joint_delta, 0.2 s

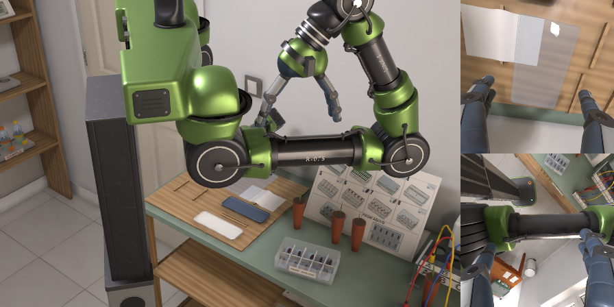R joints 4 80 131 3 109 -2, 244 -236 1645, 0 0 -100, 100 0 0, 126, tips 0 -75 146, 12 74 147, -12 74 147. L joints 45 24 57 -40 -83 -86, 399 640 942, 0 -1 -100, -70 72 -1, 126, tips 0 75 145, 12 -74 147, -12 -74 146. Torso joints 842. Base. Camera -67 -1083 2128, 17 83 -54, 98 -21 0

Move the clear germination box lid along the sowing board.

L500489518496539452500t500499501i500501500m500500501 B500500500
